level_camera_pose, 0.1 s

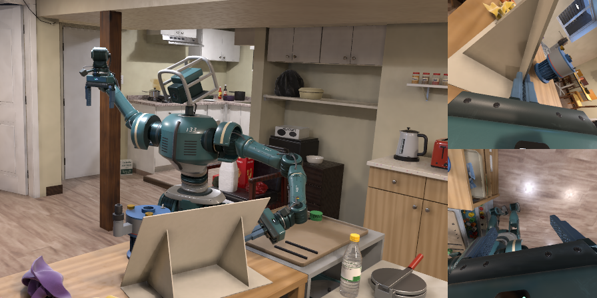R -522 185 1932, 0 100 0, -92 0 39, 110. L 99 546 1398, -87 32 -37, -49 -50 72, 3. Base. Camera 652, 1 18 98, 100 -5 0
R370546733500600500408500539110 L525636600413532463451450572003 B500500500

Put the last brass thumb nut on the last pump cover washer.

L521636604414532460449450570001
